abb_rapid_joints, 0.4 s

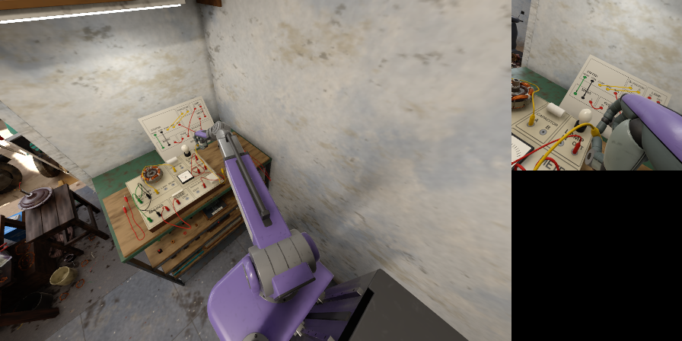R joints 20 90 100 39 -51 -33, 746 -123 1043, 22 28 -93, 97 4 24, 0, tips 17 38 104, 19 58 104, 7 33 70, -8 29 64, -17 31 56. Torso joints 697. Base. Head -42 50. Camera 14 119 1673, 48 -43 -76, -67 -74 0
MoveAbsJ [20.0,90.3,100.2,39.1,-51.4,-32.6], vmax, fine, tool0;
g_MoveTo 0.0;
Set_thumb [17.2,37.9,103.6];
Set_index [19.0,58.4,103.7];
Set_middle [7.2,32.6,69.8];
Set_ring [-7.9,28.8,63.8];
Set_little [-17.0,31.0,56.0];
Set_torso [696.8];
Set_base [0.0,0.0,0.0];
Set_head [-42.0,49.6];

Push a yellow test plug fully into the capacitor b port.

MoveAbsJ [13.2,89.3,82.9,26.6,-42.4,6.1], vmax, fine, tool0;
Set_thumb [19.2,50.6,96.1];
Set_index [21.0,47.4,97.2];
Set_middle [7.1,32.9,69.5];
Set_ring [-8.6,29.2,63.0];
Set_little [-16.7,30.8,57.5];
Set_base [0.0,-0.2,0.0];
